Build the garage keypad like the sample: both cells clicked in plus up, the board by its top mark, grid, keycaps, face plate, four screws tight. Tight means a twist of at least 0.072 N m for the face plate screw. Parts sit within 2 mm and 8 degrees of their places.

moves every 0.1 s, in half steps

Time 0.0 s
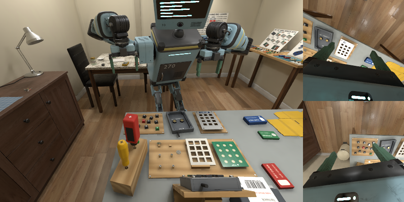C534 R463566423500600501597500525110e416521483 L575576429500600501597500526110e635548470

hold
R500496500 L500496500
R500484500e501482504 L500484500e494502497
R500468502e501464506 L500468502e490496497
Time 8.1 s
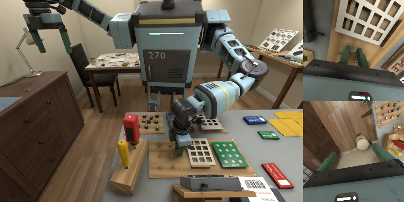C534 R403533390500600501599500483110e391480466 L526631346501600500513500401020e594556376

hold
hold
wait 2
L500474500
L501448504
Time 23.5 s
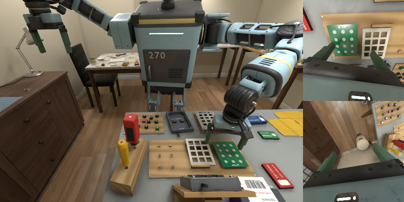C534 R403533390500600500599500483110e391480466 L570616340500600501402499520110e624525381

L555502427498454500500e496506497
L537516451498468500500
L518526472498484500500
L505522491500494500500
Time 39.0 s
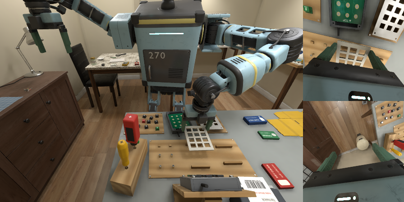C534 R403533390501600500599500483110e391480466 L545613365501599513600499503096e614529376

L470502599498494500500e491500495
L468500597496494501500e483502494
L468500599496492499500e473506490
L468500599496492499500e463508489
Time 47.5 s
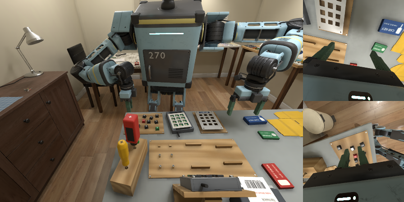C534 R469613398500600500504500600027e400570434 L600602373500600500600500500110e659524419

R549548481498468500500
R528544490500482498500
R511538495500492498500
R502520498
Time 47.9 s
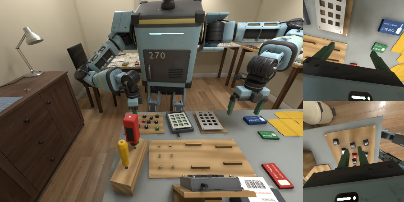C534 R475622396500600500492500600027e406574431 L600602373500600500600500500110e659525419

hold
hold
R500500500
R500506500500500500495
R498518498
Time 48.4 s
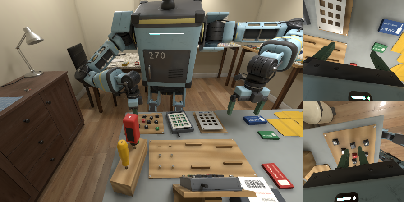C534 R475623396500600500492500600023e406575431 L600602373500600500600500500110e659525419

R498528498
R498530498
R498524500500498500500
R500512500
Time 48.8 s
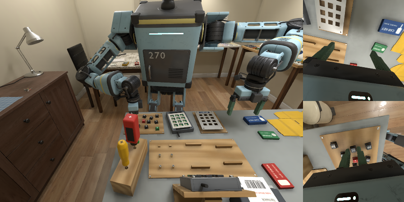C534 R474629396500600500491500600022e406576433 L600602373500600500600500500110e659525419

hold
hold
R500500500500500500489
hold
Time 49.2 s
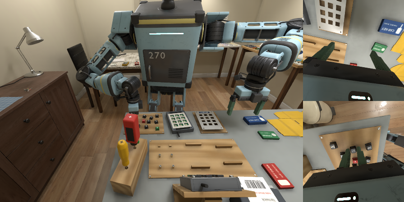C534 R474629396500600500491500600014e406577433 L600602373500600500600500500110e659525419

hold
hold
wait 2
R500474500
R504446499
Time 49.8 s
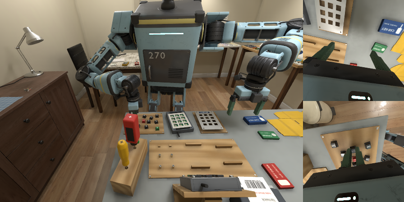C534 R474625396500600500491500600014e406576432 L600602373500600500600500500110e659525419

R533436494
R568444491e547488436
R593466487500498500500e568484421
R607490483e582480418
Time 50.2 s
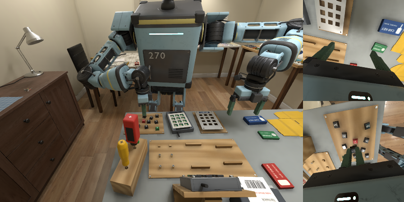C534 R490616393500600500490500599014e415573420 L600602373500600500600500500110e659525419

R613500483e594488430
R613500483500498500500
R613500483
R613500483500498498500
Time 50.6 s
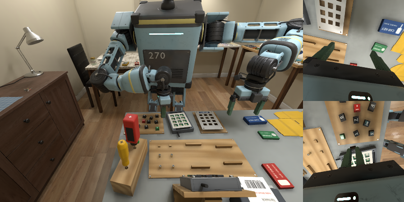C534 R515616389499600500489500599014e437572408 L600602373500600500600500500110e659525419

R611498483500498498500
R609500483
R599506485
R581514487500498500500
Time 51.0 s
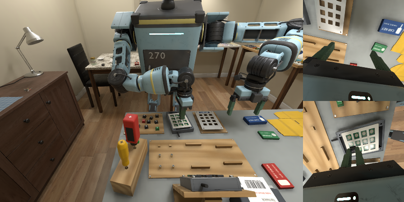C534 R537616386500600500488500599014e460571403 L600602373500600500600500500110e659525419

R549526493
R523534495
R506526499498500498500
R500510500
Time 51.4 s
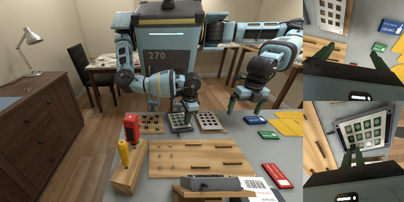C534 R542622385500600500487500599014e467572404 L600602373500600500600500500110e659525419

hold
hold
R500508498
R498516498500498502500
R498512500
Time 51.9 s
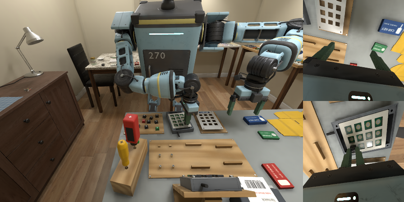C534 R542624385499600500487500599014e467572405 L600602373500600500600500500110e659525419

R500506500
R502508500
R500510500
R500508500
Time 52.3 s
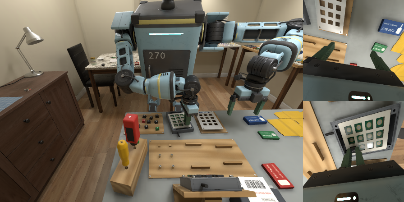C534 R542625385499600500486500599014e468573405 L600602373500600500600500500110e659525419

hold
hold
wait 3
R500498500
R500492500
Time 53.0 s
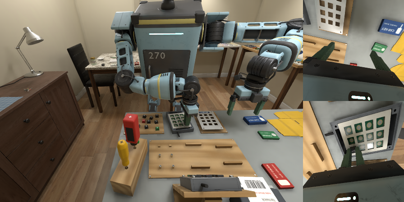C534 R542625385499600500486500599014e468573405 L600602373500600500600500500110e659525419

R500480500
R500462500
R474456500500504500500
R427466502500508500500
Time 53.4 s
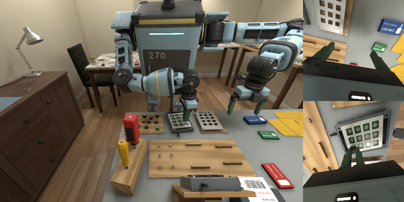C534 R538618385499600500488500599014e465571404 L600602373500600500600500500110e659525419

R395484502500510500513
R387494502500512500500e394504509
R391500503502512500500e395500516
R393500501502512500500
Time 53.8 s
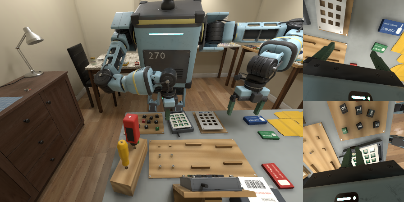C534 R514616386500600500497500600014e443572406 L600602373500600500600500500110e659525419

R393500501500512500500
R393500501500512500500
R395502502500512500500
R397504502500510500500
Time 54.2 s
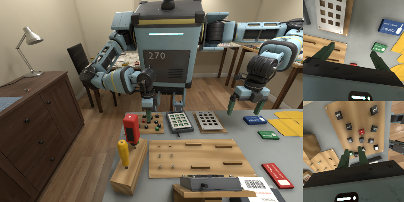C534 R491617386500600499506501600027e422571414 L600602373500600500600500500110e659525419

R413510502502508500500
R439524502502506500500
R466536499500504502500
R484540500500502502500
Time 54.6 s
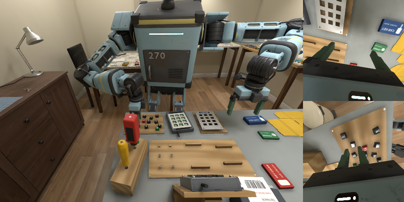C534 R479622387500600500510500600027e411571422 L600602373500600500600500500110e659525419

R494532499
hold
hold
hold
R500506502500500500495
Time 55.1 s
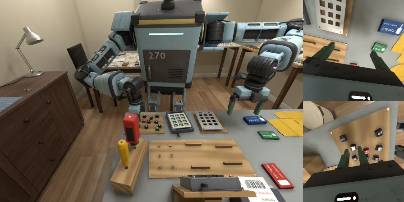C534 R479625387500600500510500599027e411572423 L600602373500600500600500500110e659525419

R498514502
R498518502
R500514500
R500508500
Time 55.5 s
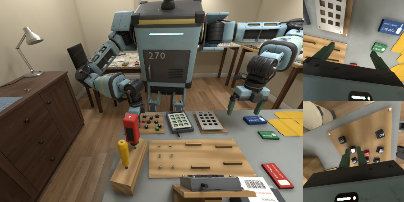C534 R478629387500600500510500599022e411573424 L600602373500600500600500500110e659525419

hold
hold
R500500500500500500489
hold
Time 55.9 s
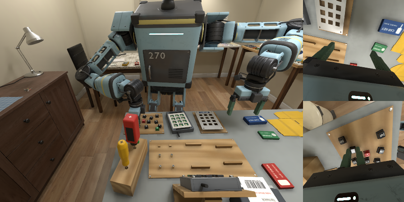C534 R478629387500600500510500599014e411573424 L600602373500600500600500500110e659525419

hold
hold
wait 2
R500478500
R504454501
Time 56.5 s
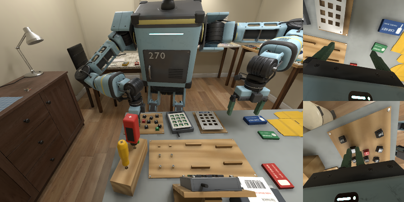C534 R478626387500600500510500599014e411573424 L600602373500600500600500500110e659525419

R524438499500498500500
R553442499500494500500
R579462497500490500500
R595488497500488500500
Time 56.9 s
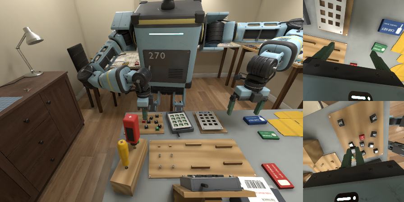C534 R491616386500600500505500600014e418571416 L600602373500600500600500500110e659525419

R602500496500488500500
R604500496500488500500
R604500496500488500500
R604500494500488500500e595492467
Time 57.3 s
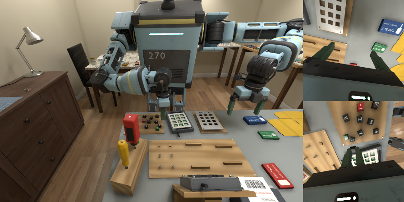C534 R514616385499600500496500600014e438572408 L600602373500600500600500500110e659525419

R602500496500488500500
R596502495500488500500
R575514496500490500500
R553524497498494500500
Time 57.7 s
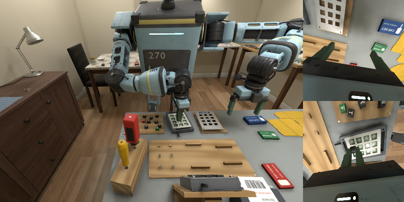C534 R532618384499600500488500599014e457571403 L600602373500600500600500500110e659525419

R528534500
R512536500
R502524500
hold
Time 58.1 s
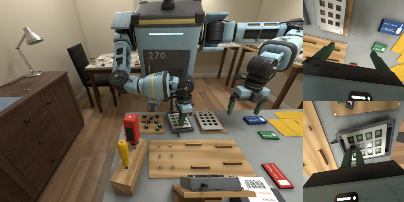C534 R535624384499600500487500599014e461573405 L600602373500600500600500500110e659525419

hold
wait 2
R500502500
R500504500
R500504500
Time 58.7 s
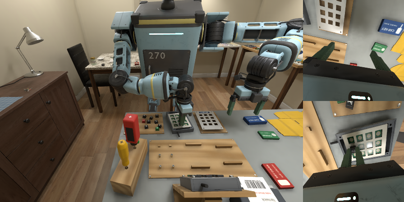C534 R535624384499600500487500599014e461573405 L600602373500600500600500500110e659525419

R500506498
R500510498
R500508500
hold
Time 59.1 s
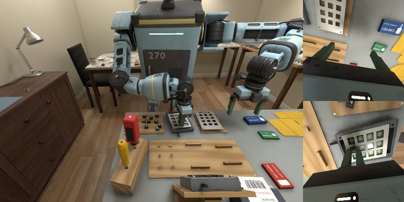C534 R535626384499600500487500599014e461573405 L600602373500600500600500500110e659525419

hold
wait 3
R500496500
R500488500
R500470500
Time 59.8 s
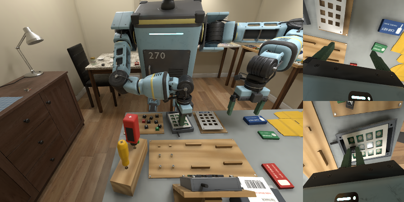C534 R535624384499600500487500599014e461573405 L600602373500600500600500500110e659525419

R492458503500498500500
R447468515500490500500
R401486529502482500513
R382496534502480498500
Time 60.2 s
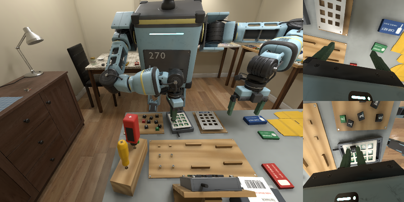C534 R521618388499600500478500598025e449572405 L600602373500600500600500500110e659525419

R390500533500482498500
R414512526500486500500
R437524519502490500500
R464534511502494500500
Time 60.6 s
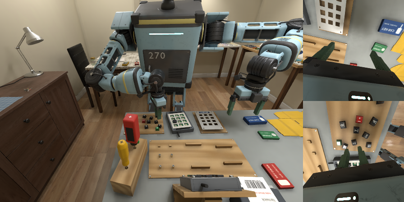C534 R504621393501600500469500595027e430573411 L600602373500600500600500500110e659525419

R483538504
R494526501
hold
hold
R500506500500500500495
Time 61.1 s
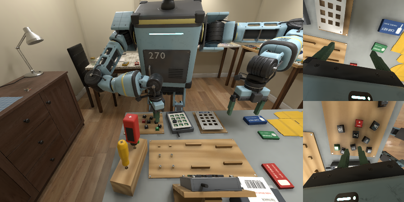C534 R503625394500600500469500595027e428574413 L600602373500600500600500500110e659525419

R500514500
R500518500
R498516500
hold
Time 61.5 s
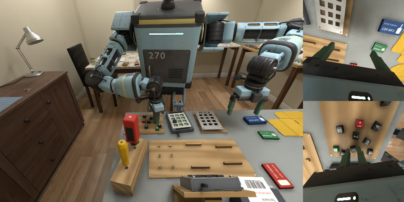C534 R503629394500600501469500595022e428575414 L600602373500600500600500500110e659525419

R500502500
R502500500498500500489
Re501494494
hold
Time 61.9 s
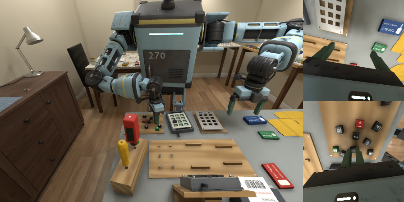C534 R503629394500600500469500595014e428575414 L600602373500600500600500500110e659525419

hold
hold
hold
R498476500
R504452499500502500500
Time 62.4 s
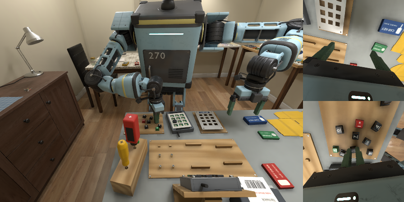C534 R503627394500600500469501595014e427574413 L600602373500600500600500500110e659525419

R530444488502506502500
R560452476502512502500
R581472467500516502500
R590492464500518500500
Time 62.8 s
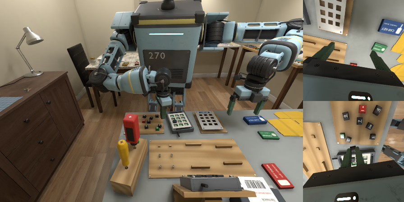C534 R514617389499600500476500597014e439571406 L600602373500600500600500500110e659525419

R581506469500516500500
R562516474500514500500
R536528485
R517534492498504500500
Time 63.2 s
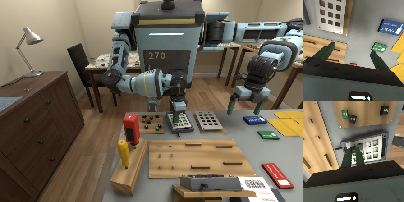C534 R528620384499600501486499599014e454572404 L600602373500600500600500500110e659525419

R504524499
hold
hold
hold
R498502500
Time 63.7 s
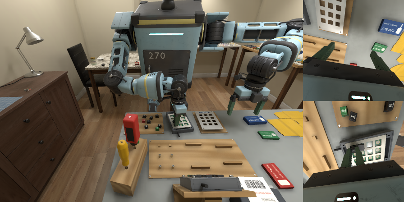C534 R528624383499600500487500599014e454573405 L600602373500600500600500500110e659525419

hold
R498502500
R500504500
R500508500
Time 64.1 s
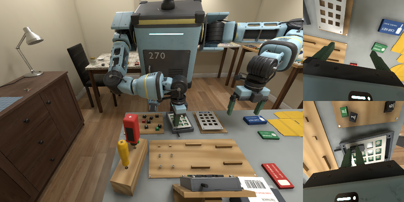C534 R528624383499600500487500599014e454573405 L600602373500600500600500500110e659525419

R500510500
R500508500
hold
hold
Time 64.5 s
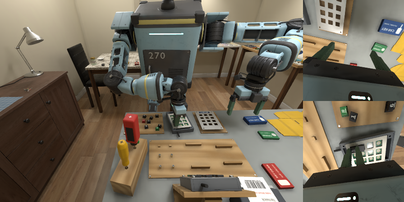C534 R528625383499600500487500599014e454573405 L600602373500600500600500500110e659525419

R500500500
R500494500
R500492500
hold
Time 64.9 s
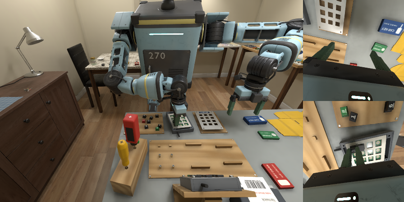C534 R528624383499600500487500599014e454573405 L600602373500600500600500500110e659525419

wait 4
R500502500
R500504500
R500508500
R500510500
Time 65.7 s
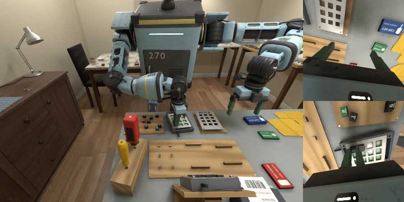C534 R528624383499600500487500599014e454573405 L600602373500600500600500500110e659525419

R500508500
hold
hold
R500498502
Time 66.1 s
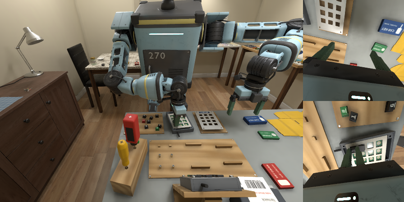C534 R528625383499600500487500599013e454573405 L600602373500600500600500500110e659525419

R500492502
R500492500
hold
hold
R500502498
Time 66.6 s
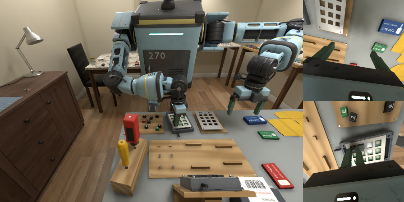C534 R528624383499600500487500599014e454573405 L600602373500600500600500500110e659525419

R502504498
R502504500
R500504500
R500508500
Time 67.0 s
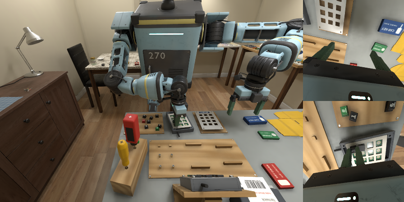C534 R528624383499600500487500599014e455573405 L600602373500600500600500500110e659525419

R500512500
R500510502
hold
hold
